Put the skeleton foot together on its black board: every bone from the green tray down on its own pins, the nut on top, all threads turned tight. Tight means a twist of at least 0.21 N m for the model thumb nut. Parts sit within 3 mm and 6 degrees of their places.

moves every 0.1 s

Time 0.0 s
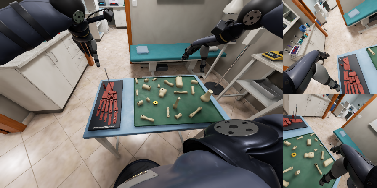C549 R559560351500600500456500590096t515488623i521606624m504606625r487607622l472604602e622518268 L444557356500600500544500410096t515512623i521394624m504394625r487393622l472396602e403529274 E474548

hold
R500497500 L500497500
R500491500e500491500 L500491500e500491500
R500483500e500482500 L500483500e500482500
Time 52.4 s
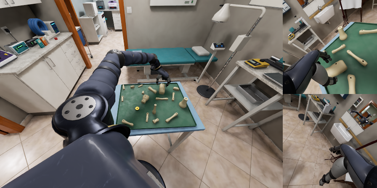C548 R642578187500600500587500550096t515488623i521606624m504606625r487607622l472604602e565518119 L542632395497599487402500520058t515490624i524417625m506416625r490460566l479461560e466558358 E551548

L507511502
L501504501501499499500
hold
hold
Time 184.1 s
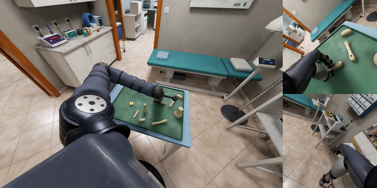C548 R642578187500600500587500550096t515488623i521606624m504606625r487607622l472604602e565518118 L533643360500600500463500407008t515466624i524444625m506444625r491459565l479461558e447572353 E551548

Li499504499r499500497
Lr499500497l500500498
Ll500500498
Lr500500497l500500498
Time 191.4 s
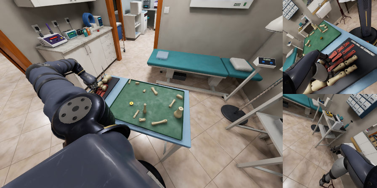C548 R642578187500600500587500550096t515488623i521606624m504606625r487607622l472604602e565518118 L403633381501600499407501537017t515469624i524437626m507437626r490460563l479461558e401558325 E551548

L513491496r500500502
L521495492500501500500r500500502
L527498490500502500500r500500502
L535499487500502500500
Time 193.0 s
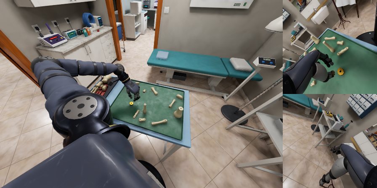C548 R642578187500600500587500550096t515488623i521606624m504606625r487607622l472604602e565518118 L487631357500600500414500551017t515469624i524437626m507437626r490460566l479461559e406553330 E551548

L561500494500503499500
L561500496500503499500
L562500498500503500500
L562500499501503500500
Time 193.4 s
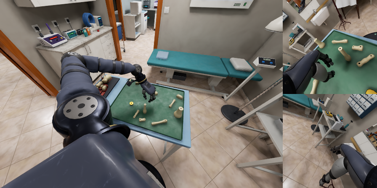C548 R642577187500600500587500550096t515488623i521606624m504606625r487607622l472604602e565518118 L510631355500600499416500554017t515469624i524437626m507437626r490460566l479461559e423556345 E551548

L562500500501503499500e553503527
L561500501500503499500
L561499502500503500500
L559500501501503500500
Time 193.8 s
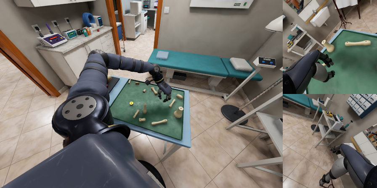C548 R642577187500600500587500550096t515488623i521606624m504606625r487607622l472604602e565518118 L540631356499600499419500559017t515469624i524437626m507437626r490460566l479461559e447557355 E551548

L557500502501503499500
L546504501
L529511500500502499500e532505501
L513512501e518504500
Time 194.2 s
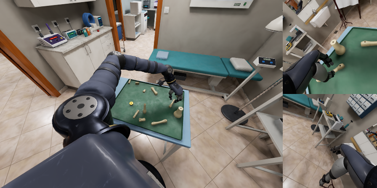C548 R642578187500600500587500550096t515488623i521606624m504606625r487607622l472604602e564518118 L557634356500600499421500562017t515469624i524437626m507437626r490460566l479461559e466560358 E551548

L503506501
hold
L499500500
hold
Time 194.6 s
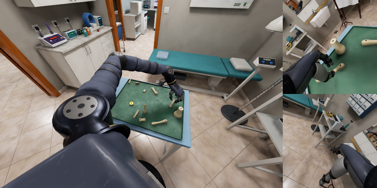C548 R642577187500600500587500550096t515488623i521606624m504606625r487607622l472604602e565518118 L557635356500600500421500562017t515469624i524437626m507437626r490460566l479461559e468561357 E551548

R500500499 L501503499t500502500i500497500m500498500
R500500500 L500509500
L499512500501500501500i500498500
L499512500
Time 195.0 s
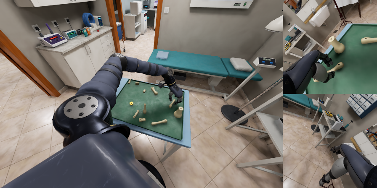C548 R642577187500600500587500550096t515488623i521606624m504606625r487607622l472604602e565518118 L557639356499600500421499562021t514471624i524435626m507435626r490460566l479461559e469562357 E551548

L500511500
L500510500
L500507500
hold
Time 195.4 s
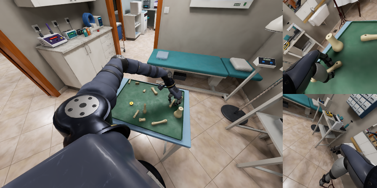C548 R642577187500600500587500550096t515488623i521606624m504606625r487607622l472604602e565518118 L557643356499600501421499562021t514471624i524435626m507435626r490460566l479461559e470564357 E551548

hold
L500500500
hold
Lt501495500i500505500m500506500
hold
Li500506500m500506500
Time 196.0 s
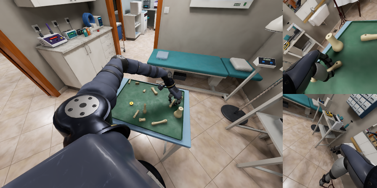C548 R642577187500600500587500550096t515488623i521606624m504606625r487607622l472604602e565518118 L557643356499600501421499562014t515468624i524438626m507439626r490460566l479461559e470564357 E551548

Lt500496500i500506499m500506499
Li500506500m500506500
Lt500501500i500505500m500504500
Lt500496499i500501500m499501499
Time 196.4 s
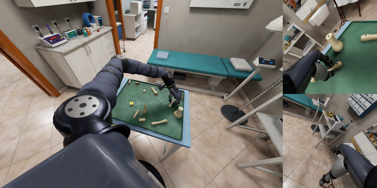C548 R642577187500600500587500550096t515488623i521606624m504606625r487607622l472604602e565518119 L557643356499600501421499562009t515468625i524444626m507444626r490460566l479461559e470564357 E551548

Lt501491497i499501498m499502497r500500497l500500498
Lm499502498l501500497
Lt501491498i499504499m500505499r500500497
Lm500505499r500500497l501499498
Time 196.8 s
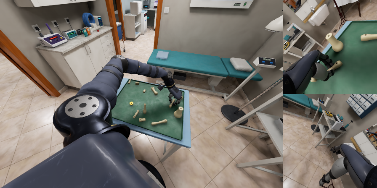C548 R642577187500600500587500550096t515488623i521606624m504606625r487607622l472604602e565518118 L557643356499600501421499562008t515465624i523442625m506443625r490460563l479461557e470564357 E551548

Lr500500497l500500498
Ll500500498
Lr500500498l501501500
hold
hold
Ll501500501
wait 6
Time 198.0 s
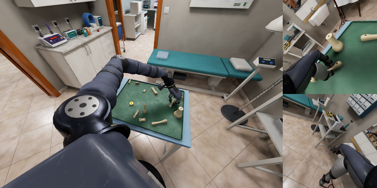C548 R642577187500600500587500550096t515488623i521606624m504606625r487607622l472604602e565518118 L557643356499600501421499562007t515466625i524443626m506444626r491460560l480461556e470564357 E551548

L500494500
L500489500
L499485501500499499500
L496484501500497500500
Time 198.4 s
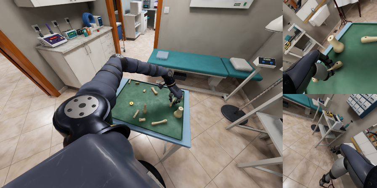C548 R642577187500600500587500550096t515488623i521606624m504606625r487607622l472604602e565518118 L557640356499600500421499561007t515466625i524443626m506444626r491460560l480461556e468563357 E551548

L489484503500493500500
L481485506500488500500
L472483509500482500500e461484498
L466480511500477500500e454481495
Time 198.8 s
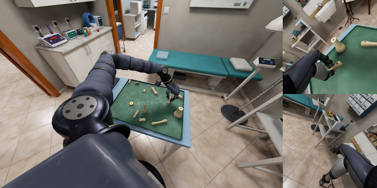C548 R642578187500600500587500550096t515488623i521606624m504606625r487607622l472604602e565518118 L551633358500600501413499550007t515466625i524443626m506444626r491460560l480461556e457558357 E551548

L461477512500474500500
L459476512500472500500
R500500499 L459476512499472500500
L460476512499472500500
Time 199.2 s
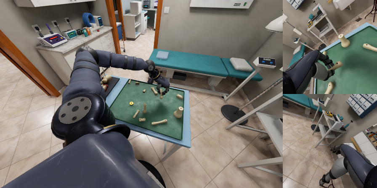C548 R642577187500600500587500550096t515488623i521606624m504606625r487607622l472604602e565518118 L532622364500600501400500508007t515466625i524443626m506444626r491460560l480461556e434553351 E551548

L460477513500472501500
L459477513500472501500
L458478513500472500500
L458480512500472500500
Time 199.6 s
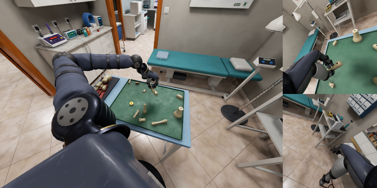C548 R642577187500600500587500550096t515488623i521606624m504606625r487607622l472604602e565518118 L517613369500600500404500472007t515466625i524443626m506444626r491460560l480461556e416555340 E551548

L459483511500472501500
L459486510499472501500e474510474
L459488509499472500500e477513474
L459490509500472500500
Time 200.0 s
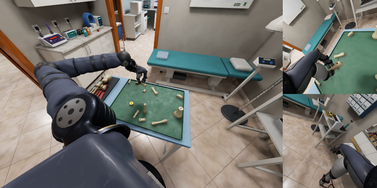C548 R642577187500600500587500550096t515488623i521606624m504606625r487607622l472604602e565518118 L497605374500600500428500431007t515466625i524443626m506444626r491460560l480461556e404559328 E551548

L458493508500472501500
L458496507500473501500
L458499506500473501500e486507478
L457501505499472501500e489508480
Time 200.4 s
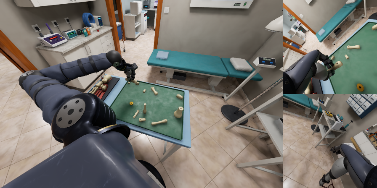C548 R642577187500600500587500550096t515488623i521606624m504606625r487607622l472604602e565518118 L481603377500600500457500410007t515466625i524443626m506444626r491460560l480461556e397562317 E551548

R500500501 L458504504499472501500e489505481
L458507503500472501500e492504483
L457509503500472501500e491504482
L457511502500472500500e493504483
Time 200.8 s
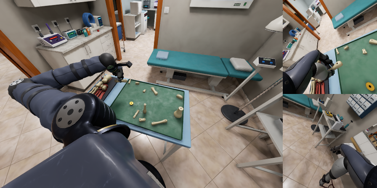C548 R642577187500600500587500550096t515488623i521606624m504606625r487607622l472604602e565518118 L460606378500600500502500400007t515466625i524443626m506444626r491460560l480461556e393565309 E551548

L457514501500472501500e494504485
L457516500500473501500
L457518500499473501500
L457519500500472500500
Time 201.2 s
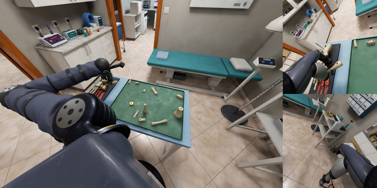C548 R642578187500600500587500550096t515488623i521606624m504606625r487607622l472604602e565518118 L441613378500600499543500409007t515466625i524443626m506444626r491460560l480461556e390566303 E551548

L457519499500472500500e498506491
L456519499500472501500
L457518499500472501500
L457519499500472501500
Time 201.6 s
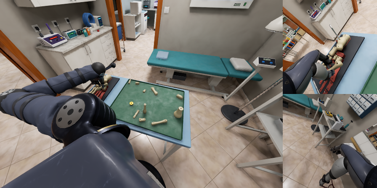C548 R642577187500600500587500550096t515488623i521606624m504606625r487607622l472604602e565518118 L423621378500600499576500435007t515466625i524443626m506444626r491460560l480461556e389568299 E551548

L459518500500473500500e501507499
L462518500500476500500e502509500
L474521499500484500500
L486523499500491501500
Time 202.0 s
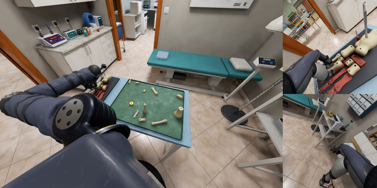C548 R642577187500600500587500550096t515488623i521606624m504606625r487607622l472604602e565518118 L408628378500600500593499462007t515466625i524443626m506444626r491460560l480461556e390571299 E551548

L495515500
hold
hold
hold
hold
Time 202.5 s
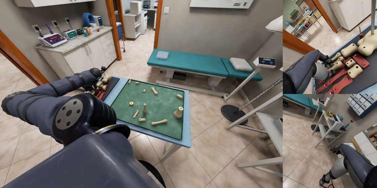C548 R642577187500600500587500550096t515488623i521606624m504606625r487607622l472604602e565518118 L406633377500600499594500467007t515466625i524443626m506444626r491460560l480461556e390571300 E551548

L500502500500500498500
L500505500500500497500
L500505500
L500504500
